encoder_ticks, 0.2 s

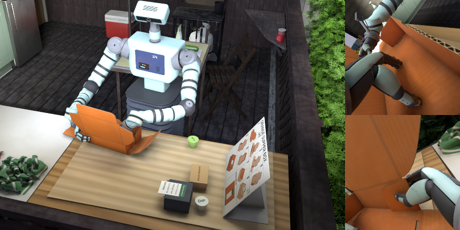R joints 34 24 -16 70 108 -47 28, 596 -104 60, -1 97 -23, 100 -1 -5, 3, tips 13 34 102, 18 50 104, 4 50 103. L joints 58 29 -49 75 107 -78 -25, 508 24 22, 1 -2 -100, -1 100 -2, 81, tips 13 7 103, 18 -89 104, 3 -90 105. Torso joints 305. Base. Camera 1875 839 1263, -77 -30 -56, -38 92 4
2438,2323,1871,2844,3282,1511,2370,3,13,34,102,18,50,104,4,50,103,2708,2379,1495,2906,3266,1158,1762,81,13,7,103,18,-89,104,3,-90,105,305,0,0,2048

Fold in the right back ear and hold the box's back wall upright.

2419,2317,1883,2859,3288,1514,2338,0,14,48,96,17,37,99,4,47,102,2709,2375,1486,2891,3260,1151,1760,69,11,5,104,17,-89,104,4,-74,106,304,0,0,2048
